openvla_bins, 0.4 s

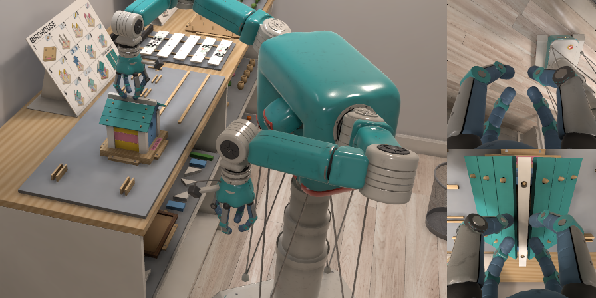R -269 -166 1779, -2 83 56, -86 27 -43, 31, tips 0 -22 123, 21 0 123, 0 23 123, -22 0 123. L 21 160 1297, -3 82 57, -89 -29 36, 26, tips 0 19 123, 20 0 123, 0 -20 123, -20 0 124. Base. Camera 1083, 4 -82 -57

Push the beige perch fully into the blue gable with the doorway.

132 83 176 128 128 128 60 128 128 128 128 128 128 128 127 128 128 128 128 128 128 128 128 128 128 53 128 128 128 128 128 128 128 128 128 128 128 128 128 128 128
